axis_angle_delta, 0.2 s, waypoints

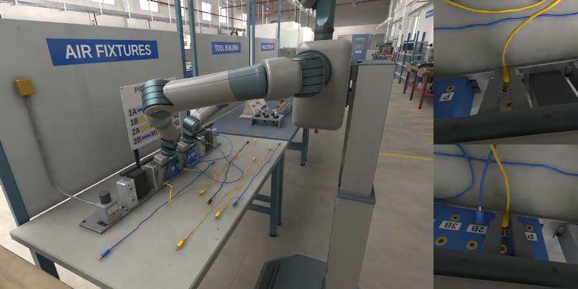R 692 44 880, 34 -1 -94, 0 100 -1, 13. L 691 211 880, 33 -1 -94, 1 100 0, 13. Base. Camera -46 1017 1448, 44 -83 -35, -89 -45 -5

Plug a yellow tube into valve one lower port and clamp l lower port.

right position: 1.3 0.0 -0.1; rotation: 0.15 -0.98 0.08 1.0; gripper: 0.0
left position: 1.5 0.0 0.0; rotation: -0.09 -1.00 0.01 1.2; gripper: 0.0
base: 0.0 0.0 0.0
